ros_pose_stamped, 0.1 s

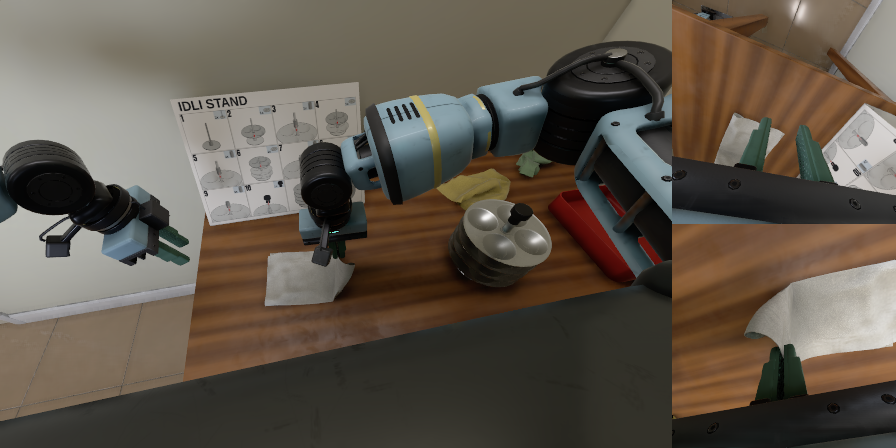R 423 -72 101, -1 -10 -100, 11 99 -10, 3. L 457 218 145, 5 -25 -97, 99 16 1, 30. Base. Camera 156 -14 562, 58 -12 -80, -20 -98 0
right_pose: {position: {x: 0.4225, y: -0.0723, z: 0.1011}, orientation: {x: -0.054, y: -0.997, z: 0.049, w: 0.001}}
right_gripper: {position: 0.0029}
left_pose: {position: {x: 0.4572, y: 0.2182, z: 0.1448}, orientation: {x: 0.645, y: 0.753, z: -0.080, w: 0.103}}
left_gripper: {position: 0.0296}
base: {forward: 0.0000, left: 0.0000, turn_left: 0.000}

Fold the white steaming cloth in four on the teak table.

right_pose: {position: {x: 0.4254, y: -0.0475, z: 0.1000}, orientation: {x: -0.055, y: -0.996, z: 0.072, w: 0.002}}
right_gripper: {position: 0.0059}
left_pose: {position: {x: 0.4566, y: 0.2214, z: 0.1442}, orientation: {x: 0.645, y: 0.753, z: -0.080, w: 0.103}}
base: {forward: 0.0000, left: -0.0002, turn_left: 0.000}
